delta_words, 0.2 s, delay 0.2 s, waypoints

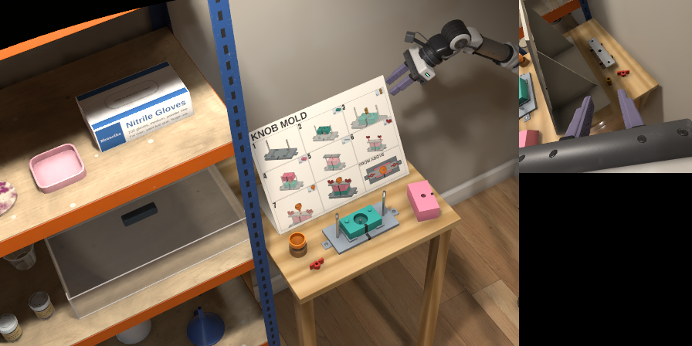R 243 1433 1575, -75 65 -10, -12 2 99, 38. Base. Camera 1611, -7 75 66, 100 9 0

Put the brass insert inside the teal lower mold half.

R left 74 down 73 near 2 tipaway 0 B500500500
